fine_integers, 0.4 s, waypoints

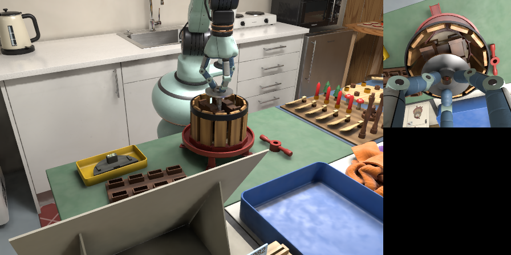R 409 -208 230, -1 0 -100, 74 67 0, 24, tips 0 -19 144, 18 9 145, -19 10 145. Base. Camera 1138 -778 576, -74 48 -47, 54 84 -1
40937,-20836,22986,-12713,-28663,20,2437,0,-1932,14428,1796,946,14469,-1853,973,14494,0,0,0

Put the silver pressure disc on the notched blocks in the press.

41099,-20785,22417,-12727,-28663,32,953,0,64,13327,-905,-554,12570,943,-530,12594,-3,7,0
